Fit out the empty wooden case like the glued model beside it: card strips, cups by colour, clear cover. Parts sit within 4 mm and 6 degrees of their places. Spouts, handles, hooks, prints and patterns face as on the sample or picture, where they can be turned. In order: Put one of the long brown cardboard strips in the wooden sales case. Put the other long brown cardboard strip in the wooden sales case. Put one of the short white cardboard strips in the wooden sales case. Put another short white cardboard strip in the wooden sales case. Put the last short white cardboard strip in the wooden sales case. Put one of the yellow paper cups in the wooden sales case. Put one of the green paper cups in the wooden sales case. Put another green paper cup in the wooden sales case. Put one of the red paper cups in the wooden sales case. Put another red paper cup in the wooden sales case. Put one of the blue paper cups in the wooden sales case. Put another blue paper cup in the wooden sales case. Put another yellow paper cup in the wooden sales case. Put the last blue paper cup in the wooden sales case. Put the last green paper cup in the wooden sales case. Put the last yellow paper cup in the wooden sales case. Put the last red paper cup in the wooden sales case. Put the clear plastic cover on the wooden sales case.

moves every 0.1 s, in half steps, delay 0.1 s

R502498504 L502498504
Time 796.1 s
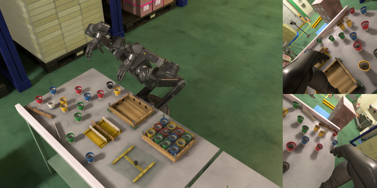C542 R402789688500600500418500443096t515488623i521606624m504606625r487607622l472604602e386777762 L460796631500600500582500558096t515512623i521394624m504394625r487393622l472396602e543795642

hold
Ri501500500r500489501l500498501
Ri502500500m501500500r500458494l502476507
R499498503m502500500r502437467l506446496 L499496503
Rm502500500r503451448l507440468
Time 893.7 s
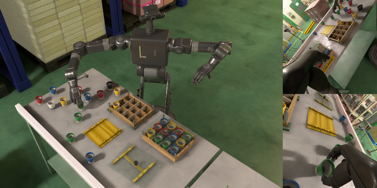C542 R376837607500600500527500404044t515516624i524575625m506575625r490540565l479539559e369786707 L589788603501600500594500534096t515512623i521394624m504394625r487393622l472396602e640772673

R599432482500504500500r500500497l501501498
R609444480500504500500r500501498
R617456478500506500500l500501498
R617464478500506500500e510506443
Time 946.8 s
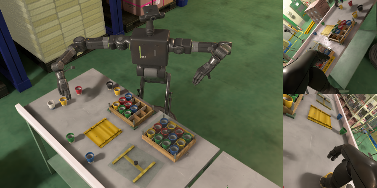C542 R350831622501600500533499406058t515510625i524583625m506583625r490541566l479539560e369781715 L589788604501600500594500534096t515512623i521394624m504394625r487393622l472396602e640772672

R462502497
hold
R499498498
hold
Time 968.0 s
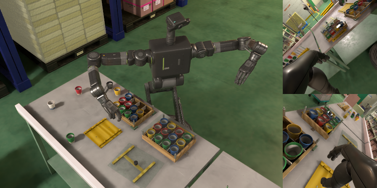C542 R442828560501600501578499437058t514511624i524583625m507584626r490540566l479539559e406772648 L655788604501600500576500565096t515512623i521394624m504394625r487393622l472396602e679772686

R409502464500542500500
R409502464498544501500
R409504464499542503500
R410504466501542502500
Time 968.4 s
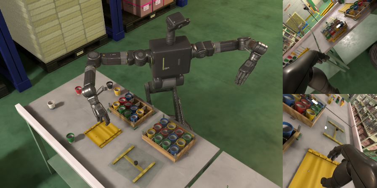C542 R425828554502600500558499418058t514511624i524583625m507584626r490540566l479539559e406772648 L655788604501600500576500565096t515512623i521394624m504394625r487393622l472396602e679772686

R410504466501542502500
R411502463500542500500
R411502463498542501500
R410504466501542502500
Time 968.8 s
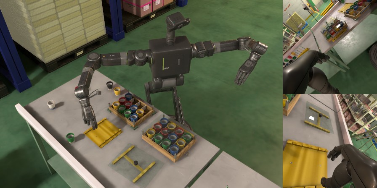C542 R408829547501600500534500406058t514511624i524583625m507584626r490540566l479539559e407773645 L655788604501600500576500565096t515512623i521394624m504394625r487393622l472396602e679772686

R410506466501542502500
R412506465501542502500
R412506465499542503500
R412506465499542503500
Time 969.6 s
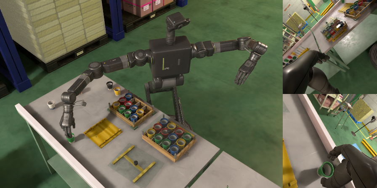C542 R375832535501600500482500402058t515511624i524583625m507584626r490540566l479539559e411782629 L655788604501600500576500565096t515512623i521394624m504394625r487393622l472396602e679772686

Re504494494
hold
hold
R502498499500500500500
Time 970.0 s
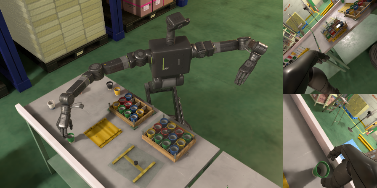C542 R371832534501600500476500403058t515511624i524583625m507584626r490540566l479539559e412782626 L655788604501600500576500565096t515512623i521394624m504394625r487393622l472396602e679772686

hold
hold
hold
hold
hold
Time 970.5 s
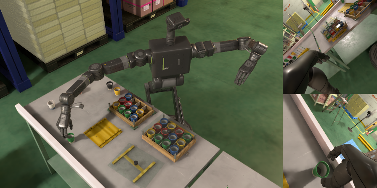C542 R372832534501600500476500403058t515511624i524583625m507584626r490540566l479539559e412782626 L655788604501600500576500565096t515512623i521394624m504394625r487393622l472396602e679772686

R504498500
hold
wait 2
R499512498
R499528498
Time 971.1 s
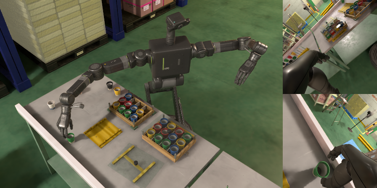C542 R372832534501600500476500403058t515511624i524583625m507584626r490540566l479539559e412782626 L655788604501600500576500565096t515512623i521394624m504394625r487393622l472396602e679772686

R499538498499502503500
R499536498t500503500i500497500m499497500
R500528500t500505500i500495500m499495500
R502518499i500495500m500495500
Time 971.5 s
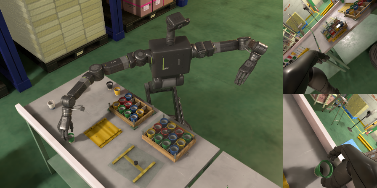C542 R371838534500600500475500403057t515511624i524582625m507583626r490540566l479539559e412783626 L655788604501600500576500565096t515512623i521394624m504394625r487393622l472396602e679772686

R500510500t500504500i500495500m500495500
Rt500504500i500495500m500494500
Rt500504500i500495500m500494500
R504494500t500499500i501500500m500498500
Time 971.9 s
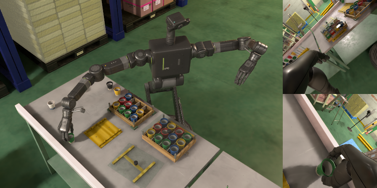C542 R371841534500600500475499403045t515516625i524576625m506576626r490540566l479539559e412784625 L655788604501600500576500565096t515512623i521394624m504394625r487393622l472396602e679772686

R511476500500496500500t501504499i500499500m500499499r500500499
R524456500500494500500t501506499m500499499r500500497l500500498
R556442499500490500500t501507499i499497499m500497499
R590440499500486500500r500500497l500500497
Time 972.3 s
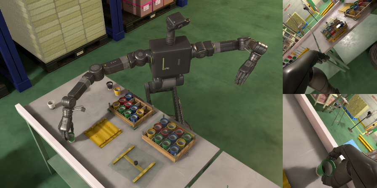C542 R373838534500600500477500403044t515517624i524575626m506575625r490540565l479539559e412783627 L655788604501600500576499565096t515512623i521394624m504394625r487393622l472396602e679772686

R615448501500482500500t500505500r500501497
R623456500500482500500i500497500l501501498
R627466500501482497500
R626470498501482497500
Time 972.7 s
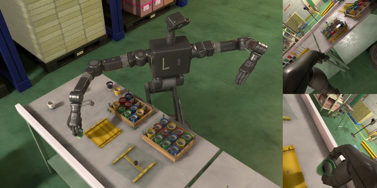C542 R391828534499600499486499401042t515517624i523574625m506574625r490541561l479539556e409779634 L655788604501600500576500565096t515512623i521394624m504394625r487393622l472396602e679772686

R626472498501482497500
R629474499500482500500
R629478499500482500500
R627480500500482500500
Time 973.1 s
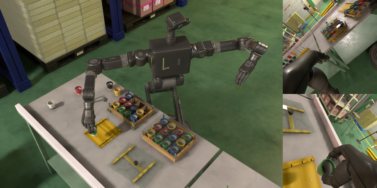C542 R415823534500600500498500400042t515518624i524574625m506574625r490541561l479540555e408778635 L655788604501600500576499565096t515512623i521394624m504394625r487393622l472396602e679772686

R629482499502482499500
R629480499502482499500
R628482498502482499500
R626484498499482498500t499504500i500498500r500501499l500500499e517510455
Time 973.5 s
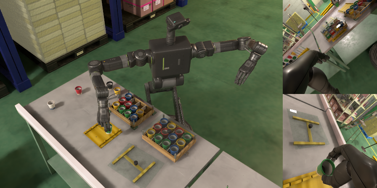C542 R439820534499600500509500400041t515518624i524574625m506574625r490541561l479540555e410780631 L655788604501600500576500565096t515512623i521394624m504394625r487393622l472396602e679772686

R627484500499482498500e523510448
R625484501500482500500t499505499i500497500m500496500e526508445
R627486500502482499500
R627488500500482500500
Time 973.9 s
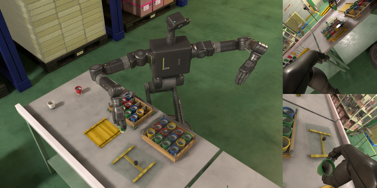C542 R462817534500600500521500402041t514518625i524573625m506574625r490542560l479540554e414782622 L655788604501600500576500565096t515512623i521394624m504394625r487393622l472396602e679772686

R629486499500482500500
R627486500500482500500t500506500m500497499
R627486500499482498500
R627490500499482498500
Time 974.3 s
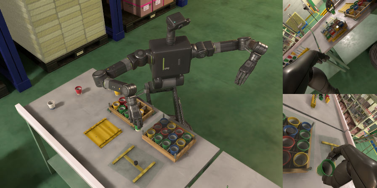C542 R486814533500600500532500405040t514518624i524573626m506573626r490542560l479540554e422785608 L655788604501600500576500565096t515512623i521394624m504394625r487393622l472396602e679772686

R627490500500482500500
R627490500500482500500e576502431
R627490500500482500500e584494432
R627492500500482500500
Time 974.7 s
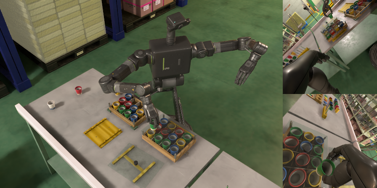C542 R510813533500600500543500410040t514518625i524573626m506573626r490542560l479540554e435786595 L655788604501600500576500565096t515512623i521394624m504394625r487393622l472396602e679772686

R625496501500484500500
R628498502499484498500t501506499
R623504502499482498500
R619508502499482498500
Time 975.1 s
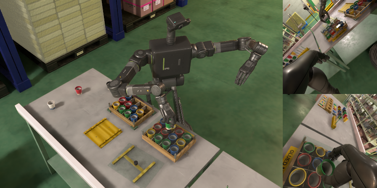C542 R534812533500600500552500415040t514518625i524573626m506573626r490542560l479540554e452786584 L656788604500600500576500565096t515512623i521394624m504394625r487393622l472396602e679772686

R593516502500486500500
R564522502499490498500
R529518500
hold
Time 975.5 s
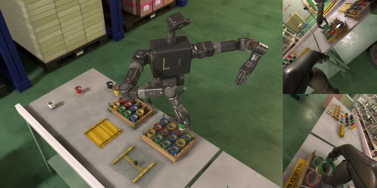C542 R553815533499600500560500420040t515519625i524573626m506573626r490542560l479540554e466788578 L656788604500600500576500565096t515512623i521394624m504394625r487393622l472396602e679772686

hold
hold
hold
hold
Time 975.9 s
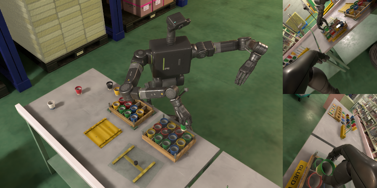C542 R555816533500600500561500421040t515519625i524573626m506573626r490542560l479540554e467788578 L655788604500600500576500564096t515512623i521394624m504394625r487393622l472396602e679772686

hold
R495498502
hold
R495498502
hold
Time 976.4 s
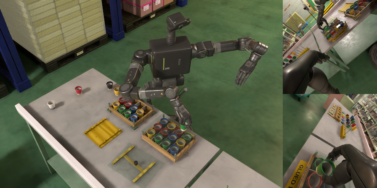C542 R554816533500600500561500421040t515519625i524573626m506573626r490542560l479540554e467789578 L656788604500600500576500565096t515512623i521394624m504394625r487393622l472396602e679772686

hold
B498500496
B490502486
B480504471
B469506455
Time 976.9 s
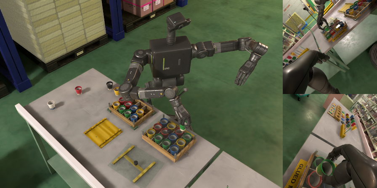C542 R553816533500600500560500420040t515519625i524573626m506573626r490542560l479540554e466789581 L655788603500600500577500564096t515512623i521394624m504394625r487393622l472396602e679772685

R498492510498500501500 B460508442
B453510432
B449511426
B448511424
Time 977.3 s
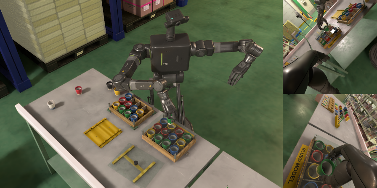C542 R531816550500600500547500412040t515519625i524573626m506573626r490542560l479540554e453788609 L643788602500600500586500551096t515512623i521394624m504394625r487393622l472396602e680773680

B449511425
B453510431
B458509438
B466507449
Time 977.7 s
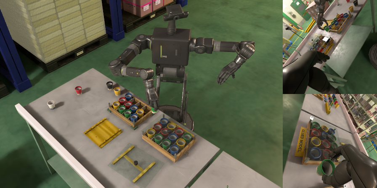C542 R508816576500600500527500404040t515519625i524573626m506573626r490542560l479540554e443788650 L628788604500600500595500532096t515512623i521394624m504394625r487393622l472396602e680772672

R497500499 B476505464
B487502481
hold
hold
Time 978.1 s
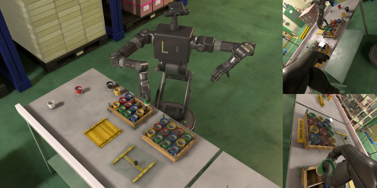C542 R498816592500600499516499401040t515519625i524573626m506573626r490542560l479540554e442788672 L620788606500600500598500521096t515512623i521394624m504394625r487393622l472396602e679772667

hold
hold
hold
hold
